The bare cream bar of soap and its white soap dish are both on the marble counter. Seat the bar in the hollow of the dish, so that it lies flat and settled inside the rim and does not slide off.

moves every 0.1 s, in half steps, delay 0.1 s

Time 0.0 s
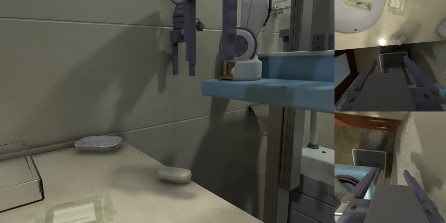C511 R515516470500600500444500583080e572413446 L518503362500600500444500583080e587414373

hold
L497506504500502500500
L492514509500504502500
L485532515499514506500
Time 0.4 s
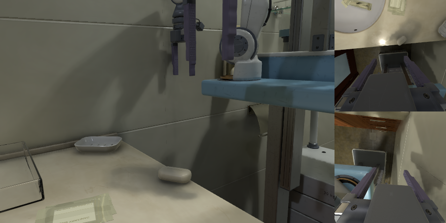C511 R515516470500600500444500583080e572413446 L518503362500600500444500583080e586414373

L477550520500528510500
L470570524499546516500
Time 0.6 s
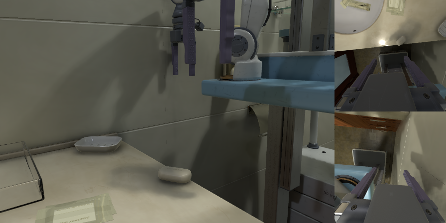C511 R515516470500600500444500583080e572413446 L517506364498600500447499585080e585415373

L468586528498558520500
L468596528499566524500
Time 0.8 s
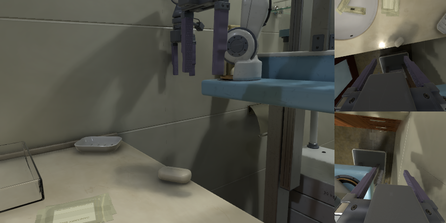C511 R515516470500600500444500583080e572413446 L514512366494600500459498591080e583415373

L468602528499568526500
L470602526499570526500
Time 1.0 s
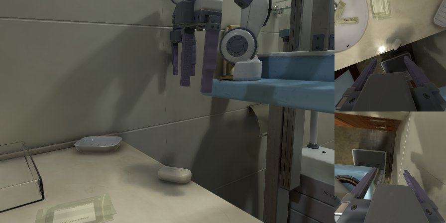C511 R515516470500600500444500583080e572413446 L512520368488599501477496597080e580416373

L470604528499570526500
L474598525497566526500
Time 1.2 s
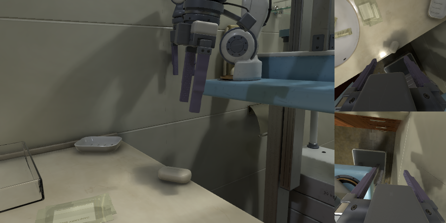C511 R515516470500600500444500583080e572413446 L509528370481598504497495600080e575418373

L477588520497558524500
L482576517498550520500
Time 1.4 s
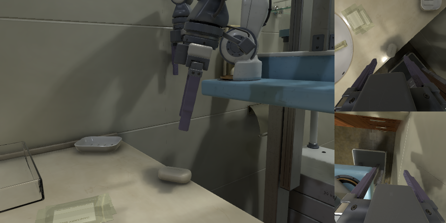C511 R515516470500600500444500583080e572413446 L507536373475597508515496599080e570421372

L483568513497542516500
L485562511497532514500
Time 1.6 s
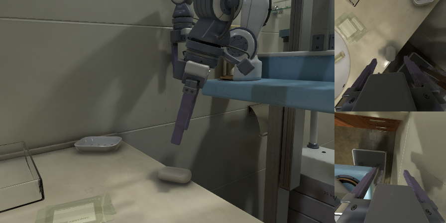C511 R515516470500600500444500583080e572413446 L505542374471595511528497596080e566423371

L490550508498520508500
L493538505
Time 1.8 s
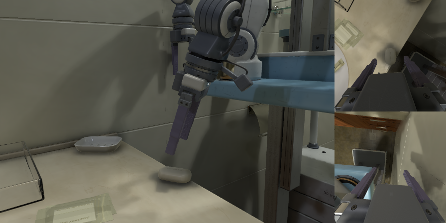C511 R515516470500600500444500583080e572413446 L504547375469594513537499593080e562426371

hold
L498510502500502502500
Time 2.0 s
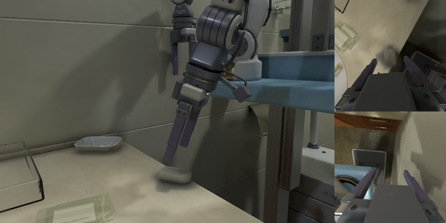C511 R515516470500600500444500583080e572413446 L504550375469594514539499592080e560427371

hold
hold
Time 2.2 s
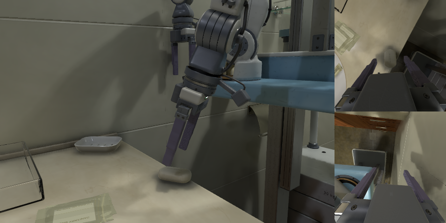C511 R515516470500600500444500583080e572413446 L504551375469594514539500592080e560427370

hold
hold
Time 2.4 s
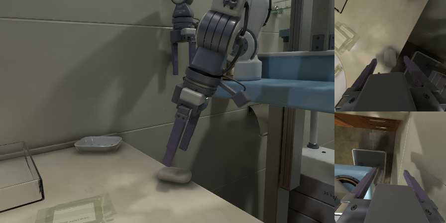C511 R515516470500600500444500583080e572413446 L504551375468594514540500592080e560427371

L500500500500500500496
L498504500
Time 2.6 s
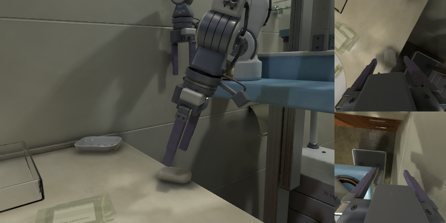C511 R515516470500600500444500583080e572413446 L504551375468594514540500592079e560427371

L498512500500500500490
L496526499
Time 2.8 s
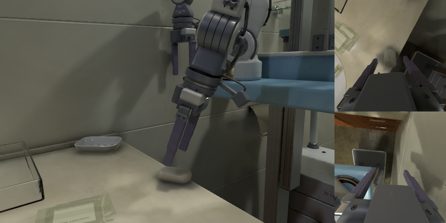C511 R515516470500600500444500583080e572413446 L504552375468594514540500592066e559428370

L496538499
L496546499
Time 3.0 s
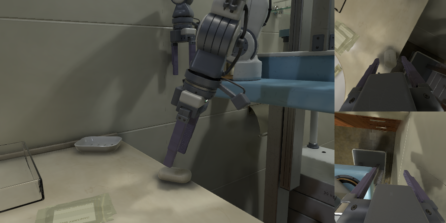C511 R515516470500600500444500583080e572413446 L503554375468594514540500592066e557430370

L496544499
L498536500
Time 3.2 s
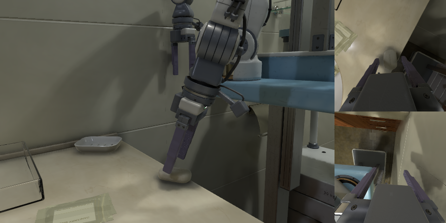C511 R515516470500600500444500583080e572413446 L503558375469594514540500592066e554432370

L500524500
L500514500
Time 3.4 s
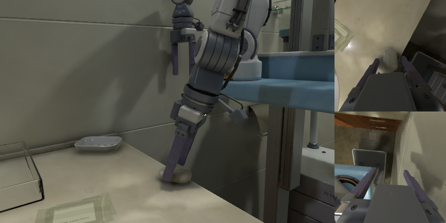C511 R515516470500600500444500583080e572413446 L503560375469594514540500592066e552434370

L500510500
hold
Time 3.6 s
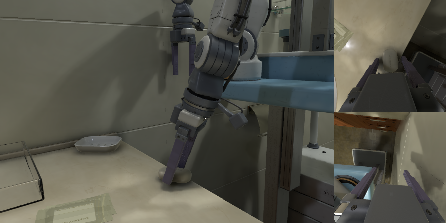C511 R515516470500600500444500583080e572413446 L503562375468594514540500592066e552434370

hold
hold
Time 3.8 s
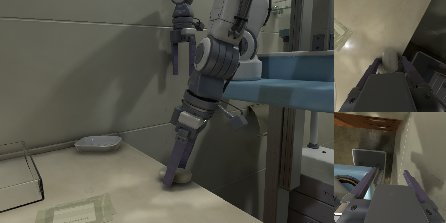C511 R515516470500600500444500583080e572413446 L503562375469594514540500592066e551435370

L500498500500500500474
hold
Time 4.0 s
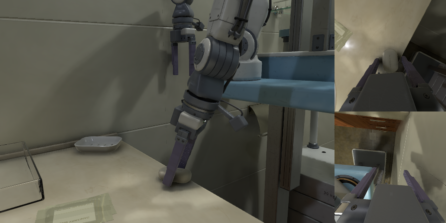C511 R515516470500600500444500583080e572413446 L503562375468594514540500592061e551435370

hold
hold
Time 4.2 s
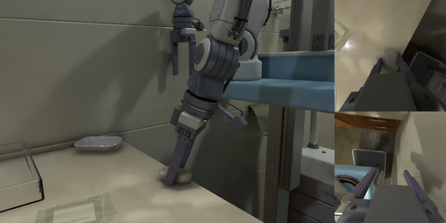C511 R515516470500600500444500583080e572413446 L503562375469594514540500592045e551435370

L500500500
L500500500500500500494
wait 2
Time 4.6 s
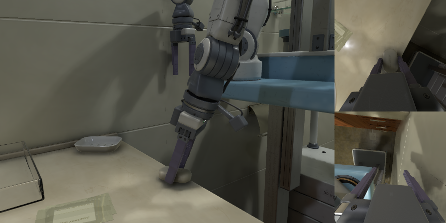C511 R515516470500600500444500583080e572413446 L503562375469594514540500592044e551435370

L500488502
L495474505
L484460517500498500500
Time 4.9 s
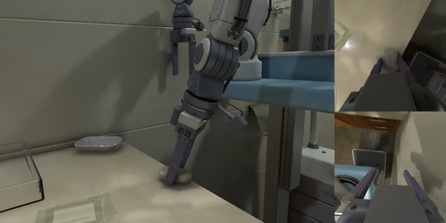C511 R515516470500600500444500583080e572413446 L503561375469594514540500592044e552434370

L472450529500496500500
L459446540500494500500
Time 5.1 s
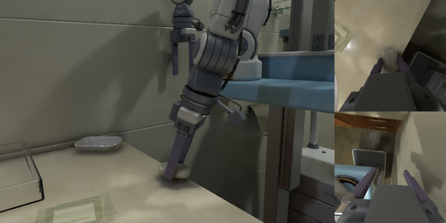C511 R515516470500600500444500583080e572413446 L501558377469594514539500592044e554432371

L447450550500492500500
L436456560500488500500
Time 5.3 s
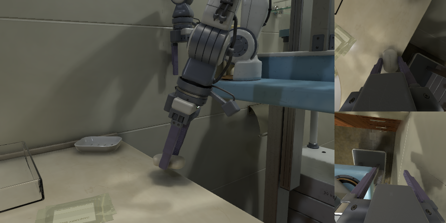C511 R515516470500600500444500583080e572413446 L498554380468594513538500593044e556430374

L426464570500486500500
L413468584500482500500
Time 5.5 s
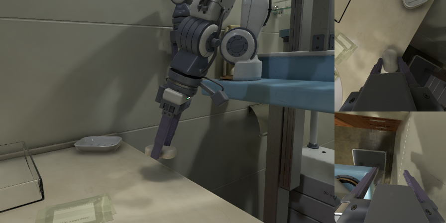C511 R515516470500600500444500583080e572413446 L493550385468594513535500594044e555431378

L400474596500480500500
L393482604500480502500
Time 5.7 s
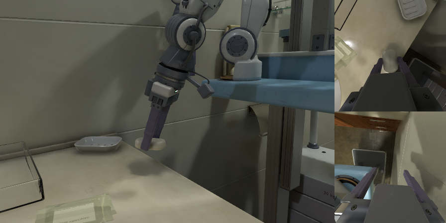C511 R515516470500600500444500583080e572413446 L486548392468594511531499595044e553433382

L390490606500480502500
L390498608500478502500
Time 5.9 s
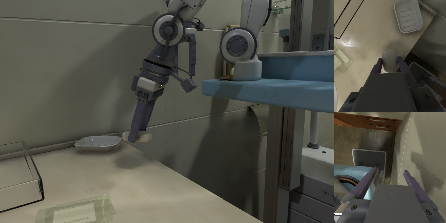C511 R515516470500600500444500583080e572413446 L477547400467594509526500597044e549438387

L392506606500478502500
L400514600500480502500
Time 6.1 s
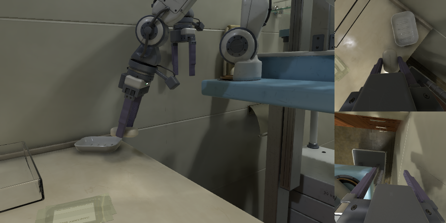C511 R515516470500600500444500583080e572413446 L468547409467594507520500598044e545444392

L412520588502484502500
L428528573502490502500
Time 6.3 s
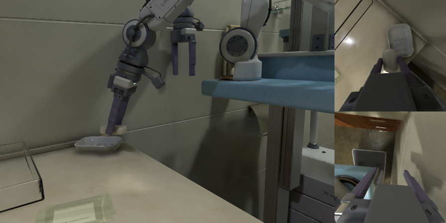C511 R515516470500600500444500583080e572413446 L460548417467594505515500599044e540452397

L446530554502494502500
L464528533
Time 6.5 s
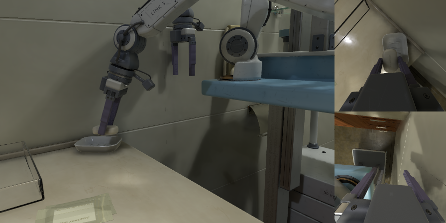C511 R515516470500600500444500583080e572413446 L454550423466594504512500599044e537459400

L480522518
hold
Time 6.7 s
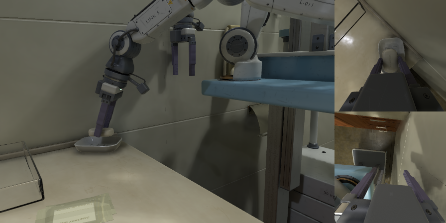C511 R515516470500600500444500583080e572413446 L451553425466594504511500599044e536463401

L497506504500500500500
hold
